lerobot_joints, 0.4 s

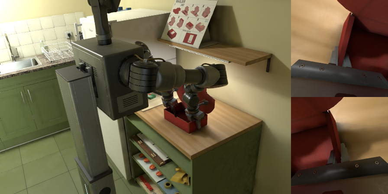R joints 77 5 -118 83 -55 -25 -14, 528 -67 22, 27 0 -96, 2 -100 0, 9. L joints 77 19 -119 92 -52 -27 -19, 523 158 22, 26 0 -97, 2 -100 0, 9. Torso joints 897. Base. Camera -369 -974 843, 47 77 -43, 83 -55 -8
{"right_j1.pos": 76.7, "right_j2.pos": 5.3, "right_j3.pos": -118.5, "right_j4.pos": 83.1, "right_j5.pos": -55.4, "right_j6.pos": -24.7, "right_j7.pos": -13.7, "right_grip.pos": 9, "left_j1.pos": 77.1, "left_j2.pos": 18.7, "left_j3.pos": -118.7, "left_j4.pos": 91.6, "left_j5.pos": -52.4, "left_j6.pos": -27.2, "left_j7.pos": -18.5, "left_grip.pos": 8, "t1.pos": 896.8, "forward.pos": 0.0, "left.pos": 0.0, "turn_left.pos": 0.0}

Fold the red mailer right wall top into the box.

{"right_j1.pos": 76.5, "right_j2.pos": 5.2, "right_j3.pos": -118.5, "right_j4.pos": 82.5, "right_j5.pos": -55.2, "right_j6.pos": -24.3, "right_j7.pos": -14.3, "right_grip.pos": 5, "left_j1.pos": 76.8, "left_j2.pos": 18.7, "left_j3.pos": -118.8, "left_j4.pos": 91.1, "left_j5.pos": -52.1, "left_j6.pos": -27.2, "left_j7.pos": -18.9, "left_grip.pos": 5, "t1.pos": 896.0, "forward.pos": 0.0, "left.pos": 0.0, "turn_left.pos": 0.0}
